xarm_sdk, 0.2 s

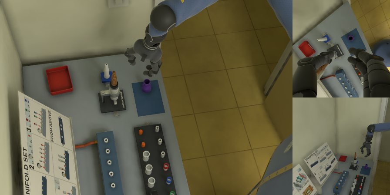R 780 -185 1034, 20 -2 -98, -98 -9 -19, 41, tips 0 -33 177, 15 31 178, -15 31 178. Base. Camera 364 720 2558, 19 -45 -87, -88 -47 5
arm.set_servo_cartesian([779.8, -184.5, 1033.6, -168.8, -1.8, -85.3])
arm.set_gripper_position(231)
arm.move_thumb(0.0, -32.5, 176.6)
arm.move_index(15.2, 31.3, 178.0)
arm.move_middle(-15.2, 31.4, 177.7)
base.move(0.0, 0.0, 0.0)

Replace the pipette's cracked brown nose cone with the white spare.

arm.set_servo_cartesian([799.1, -164.7, 1060.6, -176.2, 1.1, -109.8])
arm.move_thumb(0.0, -32.6, 176.7)
arm.move_middle(-15.2, 32.0, 177.7)
